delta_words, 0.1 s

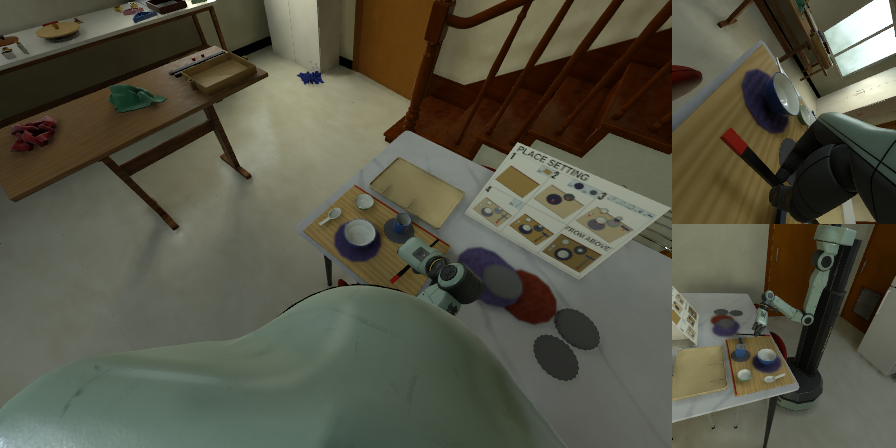R 250 729 324, 31 92 25, -60 -2 80, 0, tips 20 43 148, 22 69 150, 8 54 76, -14 52 67. Base. Camera 810, 0 84 54, 100 0 0

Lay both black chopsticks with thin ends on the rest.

R right 1 down 30 near 8 ccw 6 open 1t502509497i502491497m500500500r500499500
